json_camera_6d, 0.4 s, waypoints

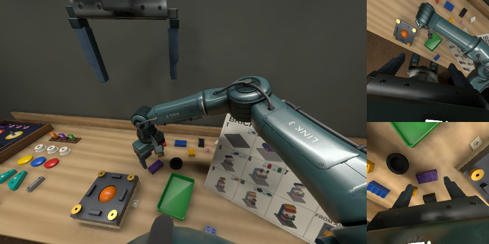R -126 155 523, 1 81 59, -65 45 -61, 78. L -78 -86 218, 0 80 59, 99 -8 11, 110. Base. Camera 1352, 0 -80 -59
{"right": {"position": [-0.126, 0.155, 0.523], "rotation": [0.757, 0.381, -0.531, -0.654, 0.451, -0.608], "gripper": 0.078}, "left": {"position": [-0.078, -0.086, 0.218], "rotation": [-0.138, -0.588, 0.797, 0.990, -0.082, 0.110], "gripper": 0.110}, "base": [0.000, 0.000, 0.000]}

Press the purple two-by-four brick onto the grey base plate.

{"right": {"position": [-0.129, 0.171, 0.535], "rotation": [0.757, 0.386, -0.528, -0.654, 0.450, -0.608], "gripper": 0.078}, "left": {"position": [-0.078, -0.086, 0.218], "rotation": [-0.138, -0.588, 0.797, 0.990, -0.083, 0.110], "gripper": 0.110}, "base": [0.000, 0.000, 0.000]}
